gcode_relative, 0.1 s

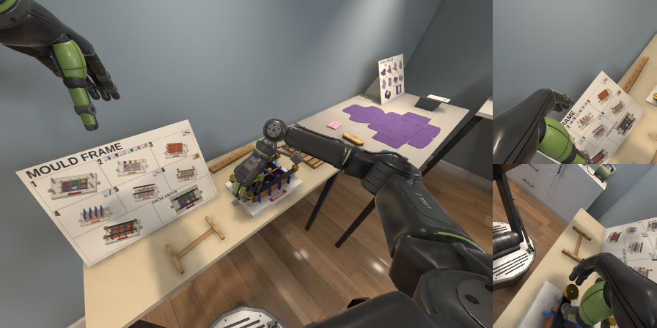R 439 -141 88, -1 -1 -100, -34 94 0, 38, tips 15 20 124, 24 73 125, 6 73 126, -10 40 66, -22 39 59. L 443 127 424, 0 0 -100, -100 0 0, 96, tips 15 12 123, 21 -106 124, 4 -106 125, -13 -107 122, -28 -104 102. Base. Camera 102 -25 550, 70 -22 -68, -29 -96 0

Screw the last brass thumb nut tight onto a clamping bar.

T1 G91 G1 X-0.5 Y0.2 Z-0.5 A0.0 B0.0 C0.0 S30.0
T1 M100 (thumb) -0.1 1.9 0.0
T1 M100 (index) 0.0 -2.0 0.0
T1 M100 (middle) 0.0 -3.0 -0.5
T1 M100 (little) 0.9 0.2 1.0
